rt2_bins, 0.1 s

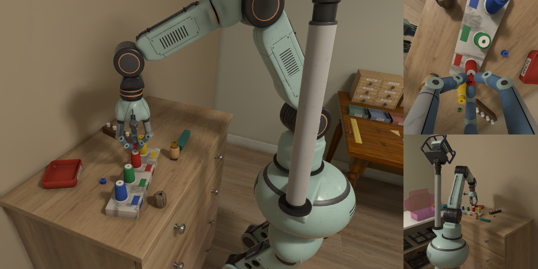R 364 360 114, 1 1 -100, 95 30 1, 13, tips 0 -14 146, 13 7 146, -12 7 146. Base. Camera -140 821 563, 44 -73 -52, -84 -55 6

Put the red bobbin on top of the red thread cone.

0 128 128 125 128 128 128 255 128 128 128 128 128 128 128 128 128 128 128 128
